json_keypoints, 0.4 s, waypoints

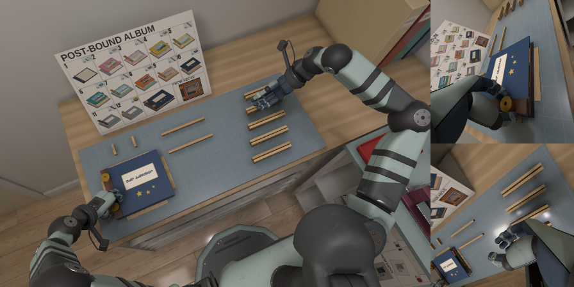R 507 -172 188, -2 96 -28, 16 -28 -95, 17, tips 13 24 104, 17 54 105, 3 54 105, -11 55 102. L 405 332 60, -1 -1 -100, -70 71 1, 30, tips 12 -19 104, 20 -61 105, 5 -61 105, -9 -34 54. Base. Camera 154 119 952, 33 -15 -93, -40 -92 1
{"right": {"points": [509.2, -287.0, 221.8, 504.3, -166.7, 205.8, 510.3, -177.1, 170.3], "thumb": [12.8, 24.0, 104.1], "index": [17.4, 54.0, 105.5], "middle": [3.2, 54.1, 105.4], "ring": [-10.7, 54.9, 101.7]}, "left": {"points": [406.8, 332.3, 179.7, 387.6, 349.4, 59.9, 422.4, 313.9, 59.6], "thumb": [12.3, -18.6, 104.2], "index": [19.9, -60.7, 105.1], "middle": [4.8, -61.1, 105.1], "ring": [-8.7, -34.0, 54.1]}, "base": [0.0, 0.0, 0.000]}

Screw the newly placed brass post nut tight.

{"right": {"points": [509.7, -287.7, 221.4, 504.9, -167.4, 205.4, 510.9, -177.7, 169.9], "thumb": [13.0, 24.1, 104.2], "index": [18.1, 54.8, 105.2], "middle": [3.2, 53.7, 105.4], "ring": [-10.8, 55.0, 101.7]}, "left": {"points": [406.1, 330.6, 179.5, 379.9, 329.1, 59.8, 429.7, 331.8, 59.2], "thumb": [12.9, -18.0, 104.2], "index": [19.9, -61.4, 104.9], "middle": [4.8, -60.1, 105.1], "ring": [-8.7, -34.0, 54.4]}}
